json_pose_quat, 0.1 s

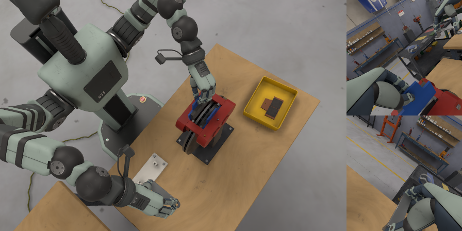R 569 -158 360, 0 30 -95, 100 1 1, 70, tips 11 -1 105, 17 82 106, 3 82 107, -10 80 102. L 488 116 361, 11 -32 -94, -96 20 -18, 0, tips 13 -32 105, 18 -46 106, 4 -43 105, -11 -40 102. Base. Camera 671 -116 1010, -31 21 -93, 77 62 -12
{"right": {"position": [0.569, -0.158, 0.360], "rotation": [0.106, -0.696, -0.702, -0.109], "gripper": 0.070, "thumb": [0.011, -0.001, 0.105], "index": [0.017, 0.082, 0.106], "middle": [0.003, 0.082, 0.107], "ring": [-0.010, 0.080, 0.102]}, "left": {"position": [0.488, 0.116, 0.361], "rotation": [0.057, 0.612, -0.772, 0.161], "gripper": 0.000, "thumb": [0.013, -0.032, 0.105], "index": [0.018, -0.046, 0.106], "middle": [0.004, -0.043, 0.105], "ring": [-0.011, -0.040, 0.102]}, "base": [0.000, 0.000, 0.000]}

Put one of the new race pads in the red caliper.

{"right": {"gripper": 0.055, "thumb": [0.015, 0.041, 0.100], "index": [0.017, 0.050, 0.106], "middle": [0.003, 0.068, 0.106]}, "left": {"position": [0.487, 0.124, 0.354], "rotation": [0.056, 0.613, -0.772, 0.161], "thumb": [0.012, -0.047, 0.099], "index": [0.017, -0.036, 0.102], "middle": [0.004, -0.039, 0.103], "ring": [-0.010, -0.039, 0.101]}}
